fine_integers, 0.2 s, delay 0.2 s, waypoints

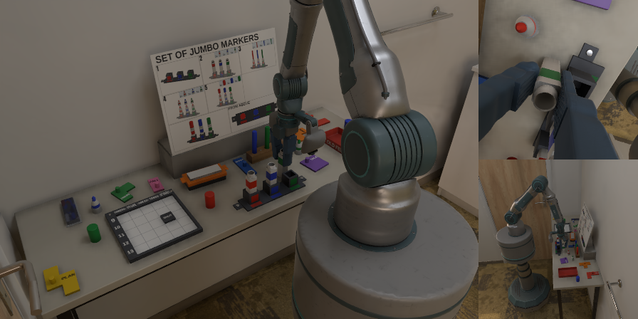R 417 -196 66, 0 0 -100, -99 12 0, 23. Base. Camera -233 610 784, 60 -56 -57, -70 -72 -2
41687,-19591,6565,20794,-23546,16,2329,0,0,0

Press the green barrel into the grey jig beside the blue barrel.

40056,-18882,11636,20684,-23647,113,724,-20,-85,-3
